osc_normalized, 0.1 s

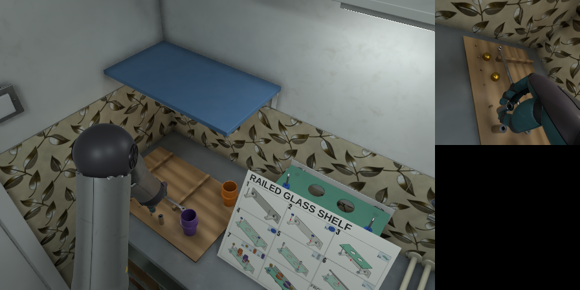R 444 284 936, 0 0 -100, 69 73 0, 9, tips 15 34 124, 24 59 126, 6 58 125, -10 43 56, -22 41 51. Base. Camera 24 -288 1834, 59 44 -68, 60 -80 0

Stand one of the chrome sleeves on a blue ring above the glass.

[0.004, -0.082, 0.072, -0.003, 0.002, -0.102, 1.00, 0.000, 0.000, 0.000, 0.000, 0.000, 0.000, 0.000, 0.000, 0.000, 0.000, 0.000, 0.000, 0.000, 0.000, 0.000, 0.000, 0.000, 0.000]
